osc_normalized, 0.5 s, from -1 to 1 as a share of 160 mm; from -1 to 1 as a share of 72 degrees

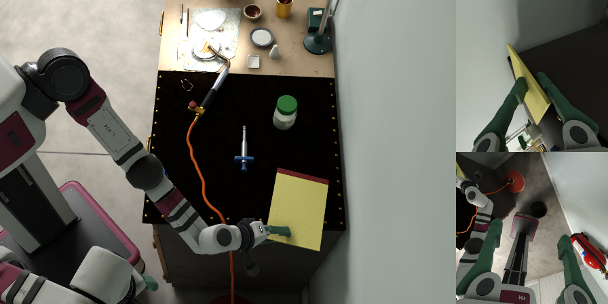R 536 11 1176, 0 0 -100, 0 -100 0, 100. L 571 435 773, 39 76 -52, -23 -47 -85, 17. Camera 768 -8 2116, -31 34 -89, 69 73 3

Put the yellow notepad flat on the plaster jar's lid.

[0.000, 0.000, 0.000, 0.000, 0.000, 0.000, -1.00, -0.002, -0.001, 0.004, -0.002, 0.001, 0.002, 0.99]
